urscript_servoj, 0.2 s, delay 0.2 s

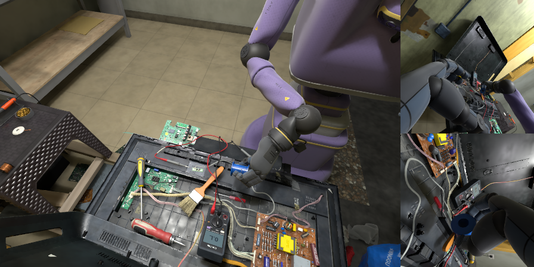R joints 27 19 -34 92 -29 -83 26, 546 -301 131, 0 -64 -76, 99 -9 8, 22, tips 16 21 105, 26 59 106, 7 59 106. L joints 10 51 -54 115 27 13 95, 355 89 220, -5 -100 -3, -100 5 8, 83, tips 17 11 104, 26 -92 107, 7 -92 107. Torso joints 276. Camera 809 -344 626, -57 -17 -81, -28 96 0
servoj([0.4669, 0.3239, -0.5921, 1.6056, -0.5048, -1.4426, 0.4536]) # right
rq_move(187) # right
set_thumb([0.016, 0.021, 0.105]) # right
set_index([0.026, 0.059, 0.106]) # right
set_middle([0.007, 0.059, 0.106]) # right
servoj([0.1713, 0.8873, -0.9384, 2.0003, 0.4650, 0.2317, 1.6657]) # left
rq_move(0) # left
set_thumb([0.017, 0.011, 0.104]) # left
set_index([0.026, -0.092, 0.107]) # left
set_middle([0.007, -0.092, 0.107]) # left
set_torso([0.276])

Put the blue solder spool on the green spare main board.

servoj([0.3117, 0.3957, -0.4317, 1.7429, -0.4976, -1.3905, 0.6692]) # right
rq_move(233) # right
set_thumb([0.022, 0.058, 0.088]) # right
set_index([0.026, 0.032, 0.093]) # right
set_middle([0.007, 0.043, 0.100]) # right
